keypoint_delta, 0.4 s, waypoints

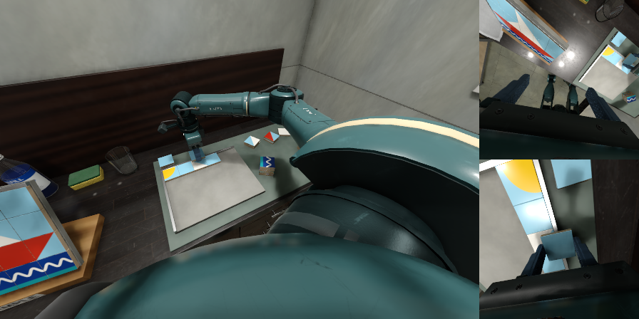R -173 442 462, 0 100 1, -44 -1 90, 54. L -391 125 142, 0 100 -1, 71 0 71, 110. Base. Head -45 46. Camera 500, 0 72 69, 100 0 0

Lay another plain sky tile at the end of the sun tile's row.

R596501509496499505507502489 L500500499501500501500500503 B499500500
